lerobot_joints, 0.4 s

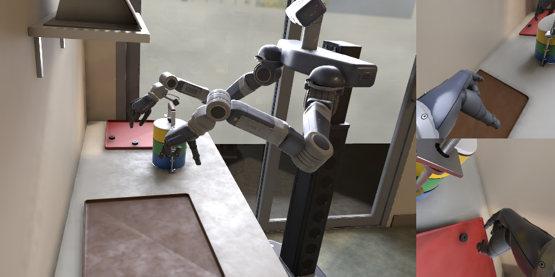R joints 46 53 -53 80 41 -66 -29, 638 -299 104, 25 -27 -93, 83 56 6, 23, tips 15 20 125, 15 73 125, 6 43 74, -10 40 66, -21 39 59. L joints 51 77 -61 71 86 -78 -13, 591 268 203, -9 -15 -98, -86 50 0, 72, tips 15 12 123, 15 -106 124, 6 -43 75, -10 -41 66, -21 -39 60. Torso joints 564. Base. Camera 874 1299 706, -31 -87 -37, -95 30 9
{"right_j1.pos": 45.6, "right_j2.pos": 52.9, "right_j3.pos": -52.8, "right_j4.pos": 79.6, "right_j5.pos": 41.4, "right_j6.pos": -66.3, "right_j7.pos": -29.1, "right_grip.pos": 24, "right_thumb_x.pos": 15.0, "right_thumb_y.pos": 19.8, "right_thumb_z.pos": 124.6, "right_index_x.pos": 15.4, "right_index_y.pos": 73.2, "right_index_z.pos": 125.0, "right_middle_x.pos": 6.3, "right_middle_y.pos": 43.4, "right_middle_z.pos": 74.4, "right_ring_x.pos": -9.9, "right_ring_y.pos": 40.2, "right_ring_z.pos": 66.3, "right_little_x.pos": -20.9, "right_little_y.pos": 38.8, "right_little_z.pos": 59.4, "left_j1.pos": 50.9, "left_j2.pos": 77.2, "left_j3.pos": -61.4, "left_j4.pos": 71.1, "left_j5.pos": 85.9, "left_j6.pos": -78.3, "left_j7.pos": -12.6, "left_grip.pos": 75, "left_thumb_x.pos": 14.8, "left_thumb_y.pos": 12.3, "left_thumb_z.pos": 123.0, "left_index_x.pos": 15.2, "left_index_y.pos": -105.7, "left_index_z.pos": 123.7, "left_middle_x.pos": 5.9, "left_middle_y.pos": -43.5, "left_middle_z.pos": 74.5, "left_ring_x.pos": -10.1, "left_ring_y.pos": -40.6, "left_ring_z.pos": 66.1, "left_little_x.pos": -21.5, "left_little_y.pos": -38.7, "left_little_z.pos": 59.6, "t1.pos": 563.5, "forward.pos": 0.0, "left.pos": 0.0, "turn_left.pos": 0.0}

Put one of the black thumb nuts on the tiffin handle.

{"right_j1.pos": 45.9, "right_j2.pos": 50.0, "right_j3.pos": -55.2, "right_j4.pos": 75.5, "right_j5.pos": 41.7, "right_j6.pos": -61.3, "right_j7.pos": -37.7, "right_grip.pos": 26, "right_thumb_x.pos": 15.1, "right_thumb_y.pos": 18.9, "right_thumb_z.pos": 124.2, "right_index_x.pos": 15.3, "right_index_y.pos": 74.1, "right_index_z.pos": 125.1, "right_middle_x.pos": 6.3, "right_middle_y.pos": 43.5, "right_middle_z.pos": 74.8, "right_ring_x.pos": -9.9, "right_ring_y.pos": 40.1, "right_ring_z.pos": 66.5, "right_little_x.pos": -21.2, "right_little_y.pos": 39.3, "right_little_z.pos": 59.1, "left_j1.pos": 50.9, "left_j2.pos": 77.2, "left_j3.pos": -61.4, "left_j4.pos": 71.1, "left_j5.pos": 85.9, "left_j6.pos": -78.4, "left_j7.pos": -12.6, "left_grip.pos": 75, "left_thumb_x.pos": 15.0, "left_thumb_y.pos": 11.5, "left_thumb_z.pos": 123.2, "left_index_x.pos": 14.9, "left_index_y.pos": -105.4, "left_index_z.pos": 124.2, "left_middle_x.pos": 6.3, "left_middle_y.pos": -43.7, "left_middle_z.pos": 75.2, "left_ring_x.pos": -10.2, "left_ring_y.pos": -40.3, "left_ring_z.pos": 65.5, "left_little_x.pos": -20.7, "left_little_y.pos": -38.9, "left_little_z.pos": 58.9, "t1.pos": 563.4, "forward.pos": 0.0, "left.pos": 0.0, "turn_left.pos": 0.0}
